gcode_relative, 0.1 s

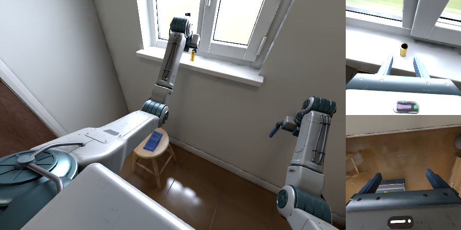R 725 -239 784, 0 0 -100, 0 -100 0, 110. L 842 343 1065, 75 10 -65, 13 -99 0, 50. Camera 127 41 1329, 62 35 -70, 50 -87 0

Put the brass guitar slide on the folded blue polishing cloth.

G4 P0
